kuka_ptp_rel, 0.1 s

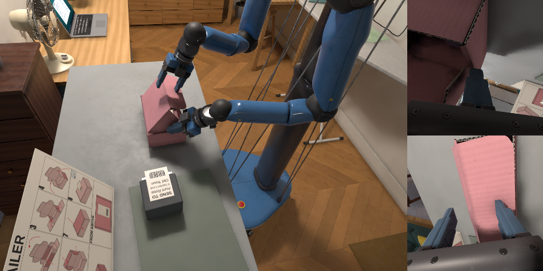R joints -31 1 118 -12 -97 -65, 467 -34 204, 43 2 -90, -90 -4 -43, 65. L joints -15 -18 106 7 -37 6, 473 97 99, 73 -26 -63, 17 96 -20, 0. Torso joints 831. Base. Camera 533 745 833, -18 -62 -76, -98 20 7

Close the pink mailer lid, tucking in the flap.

R: PTP_REL {A1 -0.02, A2 -0.04, A3 0.07, A4 -0.01, A5 -0.01, A6 0.01}
R: GRIP(65.0)
L: PTP_REL {A1 0.16, A2 0.20, A3 -0.70, A4 0.52, A5 0.22, A6 -0.52}
